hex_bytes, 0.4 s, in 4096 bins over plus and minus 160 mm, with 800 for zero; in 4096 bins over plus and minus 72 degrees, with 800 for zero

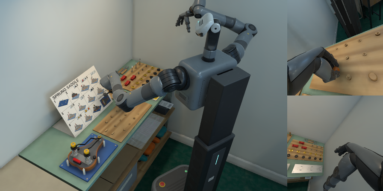R 299 787 1778, 0 100 0, -54 0 84, 96, tips 17 -13 122, 29 106 123, 6 107 125, -18 107 121. L -110 1249 1462, 0 100 -1, -100 0 4, 12, tips 16 -32 123, 25 -59 124, 6 -62 124, -13 -41 58. Base. Camera 1287, 2 62 79, 100 -3 0

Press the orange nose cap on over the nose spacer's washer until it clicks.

800800800800800800000800800800800800800800800800800800800A8A8CE6CC80780E7FFFFF8077ED8007FF8147FF80080C8017FE7F27F3800800800
